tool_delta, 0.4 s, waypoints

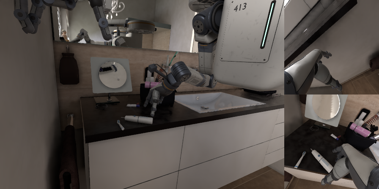R 42 220 617, -33 94 -7, -23 0 97, 70, tips 15 -12 123, 16 103 125, 6 44 74, -10 40 66, -21 39 59. L -123 -40 267, 0 100 0, 91 0 41, 96, tips 15 12 123, 23 -106 124, 6 -106 125, -10 -40 72, -22 -37 68. Camera 293, 1 25 97, 100 -6 0

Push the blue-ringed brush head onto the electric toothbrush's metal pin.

R504499503502499492483t500516501i499488501m500500500r500500500l500500500 L504509510501498510488t500488501i500515501m500512500r500499494l500499491
